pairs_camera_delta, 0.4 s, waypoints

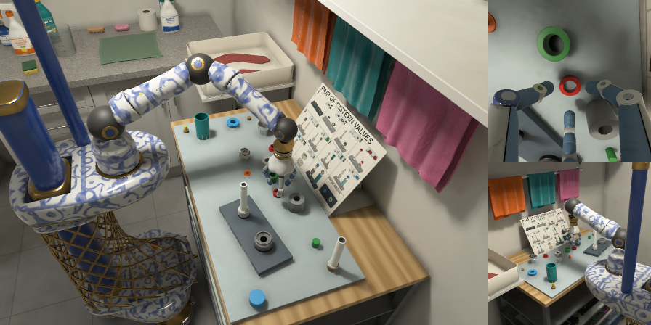R 123 82 1231, -1 73 69, 84 38 -38, 51, tips 0 -33 146, 29 17 146, -29 17 147. Base. Camera 1815, 0 -72 -70

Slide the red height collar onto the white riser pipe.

position x=+1 y=+22 z=+24 rotation rx=+0.2 ry=+0.5 rz=-0.2 grip=+1 thumb thumb_x=+0 thumb_y=+0 thumb_z=+0 index index_x=+0 index_y=+0 index_z=+0 middle middle_x=+0 middle_y=+0 middle_z=+0 | base forward=+0 left=+0 turn_left=+0.0
